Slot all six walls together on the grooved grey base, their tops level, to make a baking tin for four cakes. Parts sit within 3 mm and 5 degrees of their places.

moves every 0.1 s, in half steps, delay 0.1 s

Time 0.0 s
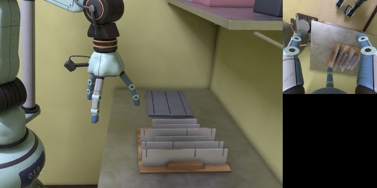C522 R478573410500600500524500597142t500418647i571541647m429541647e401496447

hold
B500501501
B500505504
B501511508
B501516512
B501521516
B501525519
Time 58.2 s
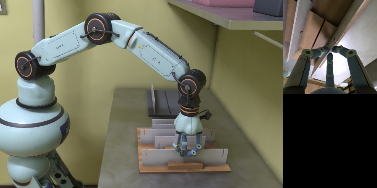C522 R540629438500600500506500400010t500487646i511507647m489506647e468531472

Rt500504500i496497500m505497499
Rt500501500i499499500m502498499
Rt500512493i485491490m515490489
Rt500523485i473484476m528483476
Rt500530477i466480465m534479465
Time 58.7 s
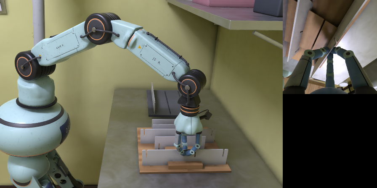C522 R540629438500600500506500400000t500490646i506504646m494504646e468531472

R500486500t500529478
R500472500t500528479i468481467m533480466
R500460498
R500454502t500528480
R499438512500496502500
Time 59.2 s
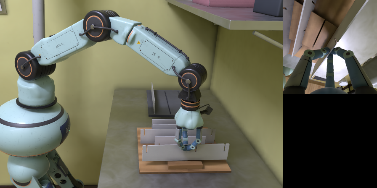C522 R540623437500600500506500400000t500491645i505504645m495504645e467529472

R499428531500490502500
R501434564500478500500
R501450597500468500500
R500468617500464500500
R500482624500460500500
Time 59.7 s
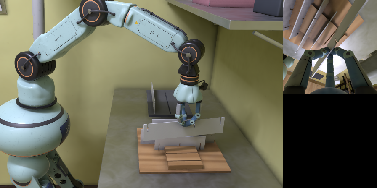C522 R540607454500600500525499403000t500491645i505504645m495504645e463518481

R500494624500460502500
R502498624500460502500
R502498624502460500500
R500498624502460500500
R500500626502460500500
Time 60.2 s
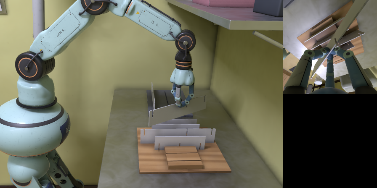C522 R540606488500600499559499419000t500491645i505504645m495504645e460510497

R500500626502460500500
R500500624500460500500
R501500622500460500500
R500500624502460500500
R500498626502460500500
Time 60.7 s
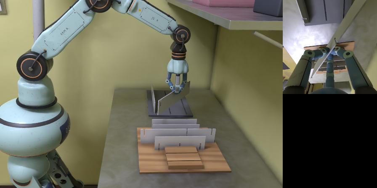C522 R539606522500600499585499448000t500491645i505504645m495504645e459509511

R498500623500460500500
R500500624500460498500
R500506624502462499500
R501514620502462500500
R501534612502464500500
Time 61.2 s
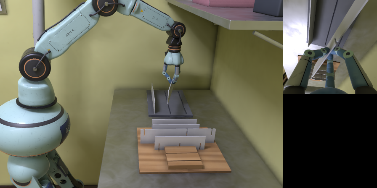C522 R538607556501600499598499483000t500491645i505504645m495504645e460514526

R501552597500468500500
R500564560500480500500
R500568527502492499500
R500554508502498499500
R500532500
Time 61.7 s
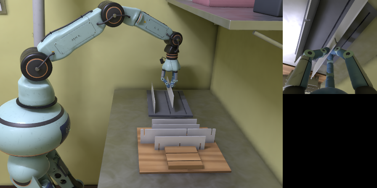C522 R538623574501600500600499503000t500491645i505504645m495504645e466527538

R500514498
hold
hold
hold
R496504501
R491510504502500500500
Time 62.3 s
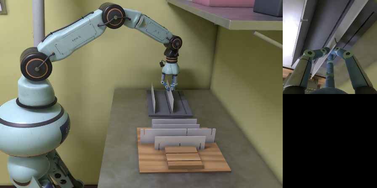C522 R538625574501600500600499503000t500491645i505504645m495504645e466528538

R489510503
R491508502502500499500
R496506501
R498506500
R500506500
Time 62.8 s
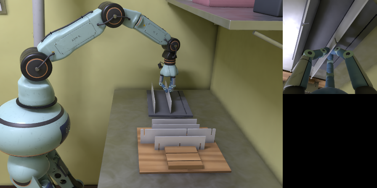C522 R536628575502600501600498503000t500491645i505504645m495504645e465527538

R500506498
R501504496
R499502494
R499502496
hold
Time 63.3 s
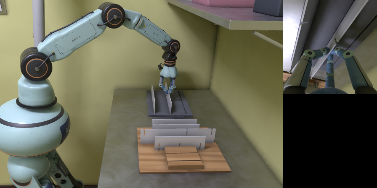C522 R536629574502600501600498503000t500491645i505504645m495504645e466527538

R500502500498500501500
R500504500496500501500
R500506500
R500506500
R500502498
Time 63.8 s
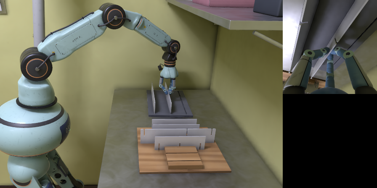C522 R536630574501600500600499503000t500491645i505504645m495504645e466528539

hold
R500500498
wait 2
R502502499t500515491i481489486m519488485
Rt500501500i499500500m501500500
Rt500498500i502501500m498501500
Rt500496500i503502500m497502500
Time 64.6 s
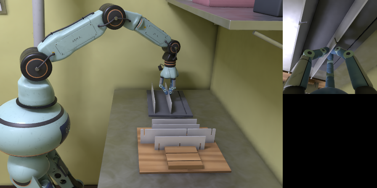C522 R536630574501600500600499503001t500490646i506505646m494505646e466529539

R502502499i503501499m497501499
hold
Ri502501500m496502500
Rt500499500i503501501m496502501
Ri503501501m496501501
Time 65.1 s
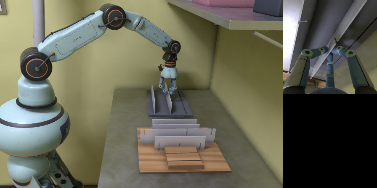C522 R537631574501600500600499503010t500486646i510507645m489507645e467529539

Rt500498501i503501501
R500498500m498500501
R500496500
R498492500
R500486500
R500480500
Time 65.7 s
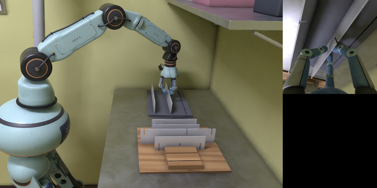C522 R536630574501600500600499503015t500484647i513508646m487508647e466528539

R500474500i501500501
R498470500
R500466498
R500464490500504500500
R501462463500518500500
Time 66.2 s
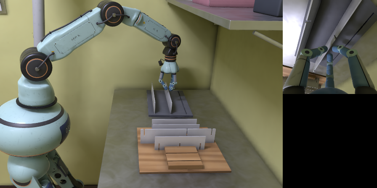C522 R536622574501600500600499503016t500484647i514508647m487508647e465525538

R500464432500534500500
R499476403500546500500
R500486385500554502500
R500494374500560502500
R500498376500560500500
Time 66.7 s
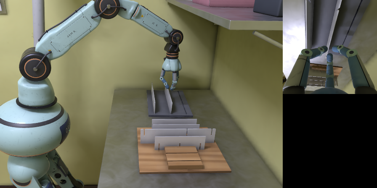C522 R537615553501600500595499469016t500484647i514508647m487508647e462516527

R500500374500560500500
R498500374500560502500
R500500374500560502500
R500500374500560500500
R500500374500560500500
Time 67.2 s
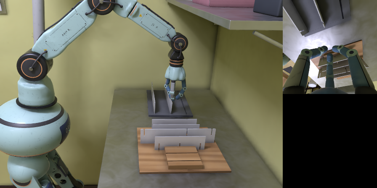C522 R538615515500600500558500419016t500484647i514508647m487508647e461511508

R500502376500558500500
R500506376498554500500
R500512385498546500500
R498518401500532500500
R499520419500520500500
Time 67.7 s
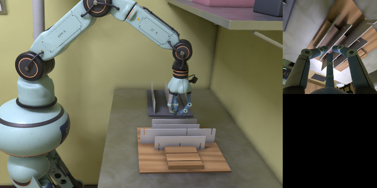C522 R538617482500600500512500401016t500484647i514508647m487508647e462513494

R501518447
R499514469498502500500
R499506485
hold
hold
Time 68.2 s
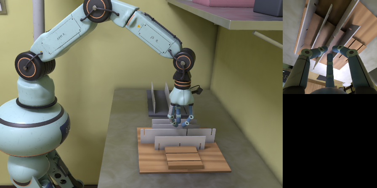C522 R538620472500600500506500400016t500484647i514508647m487508647e464516490

hold
R500514500t500495500i504503500m495503500
R500526500
R500530500t500496500
R500528500
R500528500
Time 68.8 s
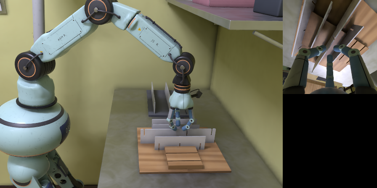C522 R538624472500600500506500400025t500480647i517510647m482510647e465518489

R500526500
R500514500
hold
hold
Rt500505500i495497500m505497500
hold
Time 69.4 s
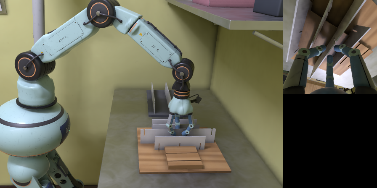C522 R538629472500600500507500400026t500479647i518511647m482511647e467520489

Rt500505500i495497500m505497500
Rt500505500i495497500m505497500
Rt500505500i495497500m505497500
Rt500505500i495497500m505497500
Rt500505500i494497500m505497500
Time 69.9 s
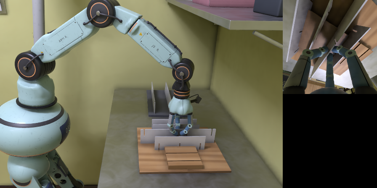C522 R538629472500600500507500400010t500487647i511507647m489506647e467520489

Rt500500499i494496499m505497499
Rt500507496i492494494m508495494
Rt500519488i479486482m522487482
Rt500530480i469481469m532481469
Rt500531478i466480465m533481466
